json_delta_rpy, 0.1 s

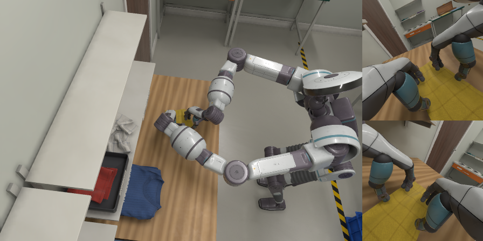R 779 -56 824, 19 3 -98, 50 -86 7, 55, tips 21 20 153, 30 96 154, 5 96 155. L 881 -20 825, -16 -8 -98, -12 99 -6, 56, tips 21 -20 153, 30 -96 155, 6 -96 155. Base. Camera 839 926 2194, 0 -59 -81, -99 -9 7

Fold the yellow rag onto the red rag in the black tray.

{"right": {"position": {"x": 1.3, "y": -0.4, "z": -3.5}}, "left": {"position": {"x": 0.1, "y": -0.3, "z": -3.9}}}
